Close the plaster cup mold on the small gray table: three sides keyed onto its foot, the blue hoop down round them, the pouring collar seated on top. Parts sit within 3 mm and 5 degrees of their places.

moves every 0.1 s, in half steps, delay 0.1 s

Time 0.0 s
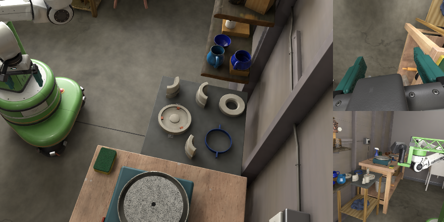C557 R379736430504600497599497512094e315701482

hold
B502500500
B508499500
B516497500
B524495500
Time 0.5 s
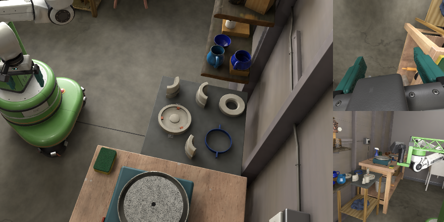C557 R382736429504600497599496512094e317701481

B530494500
B535493500
B540493500
B543492500
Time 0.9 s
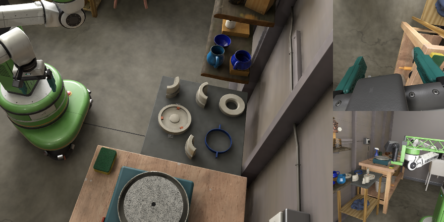C557 R395736423504600497599496512094e329701476

B544492500
B544492500
B543492500
B540493501
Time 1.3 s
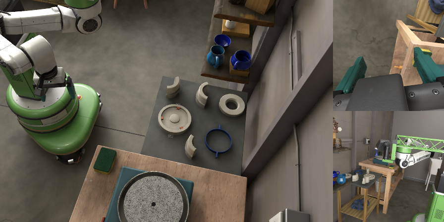C557 R413736416504600497599497512094e347701469

B535494501
B529495500
B523496500
B515497500
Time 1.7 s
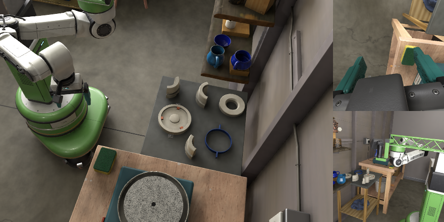C557 R427736411504600497599497512094e362701463

B507498500
hold
hold
R522510498498500500460
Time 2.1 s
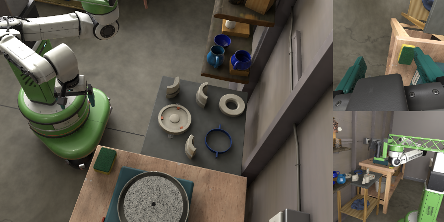C557 R430736410504600497599497512094e366701461

R546522496496500500460
R570536497494498500460
R586542495490498499500
R594546495490498499460
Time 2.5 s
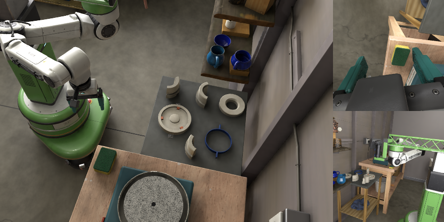C557 R441742409504600493599497513085e369701456

R594546493490498499466
R594546493490498499500
R596546495490498499500
R596546495492498499500
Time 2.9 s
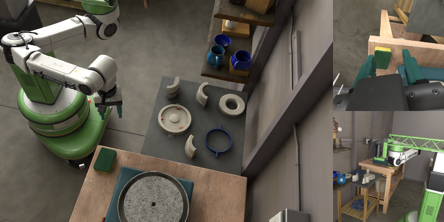C557 R461752408504599486599498514049e380702444

R594546495492498499500
R594546495490498499500
R594546495490500499500
R594546493490500499500
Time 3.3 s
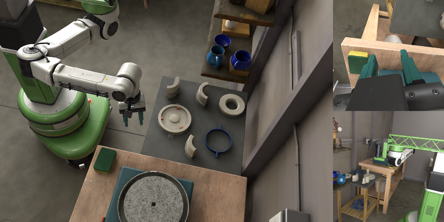C557 R482762407505598480599498516046e395704432

R594544493490498499500
R594544495490498499500
R594544495490498499500
R594546493490498499500
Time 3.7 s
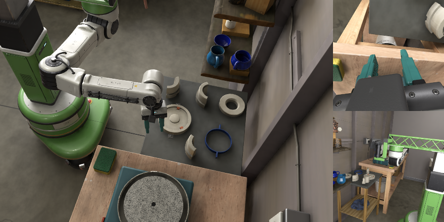C557 R502772405505596473599499517046e414707422

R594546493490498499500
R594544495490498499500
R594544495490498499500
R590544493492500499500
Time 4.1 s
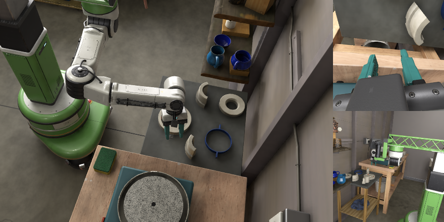C557 R522782404506594466598500518046e435712418

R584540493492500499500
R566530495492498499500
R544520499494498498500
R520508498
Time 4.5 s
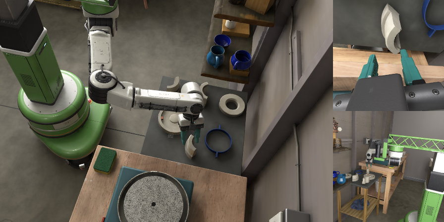C557 R538790403507592461598501519046e453717417

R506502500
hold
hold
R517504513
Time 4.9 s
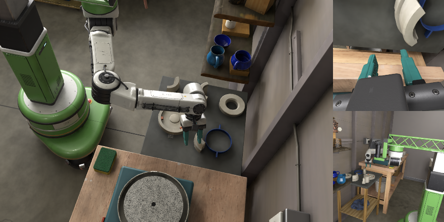C557 R540791403507592461598500519046e456718418

R534510525
R541522533
R534530529
R522538520
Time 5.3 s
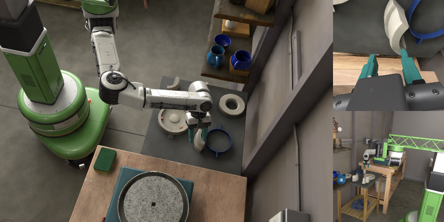C557 R547794408507592461598500519046e462720419

R509542507
R502540500
R498536500
R496538500502498502469
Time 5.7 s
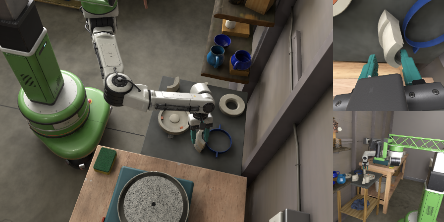C557 R549799410509591459598499518046e466724419

hold
R492536503
hold
hold
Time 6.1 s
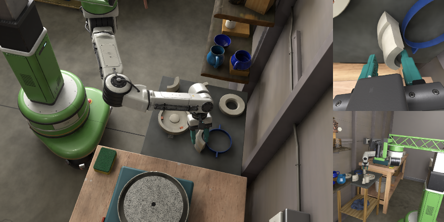C557 R549803410509591460598498519046e465724419

hold
hold
hold
hold
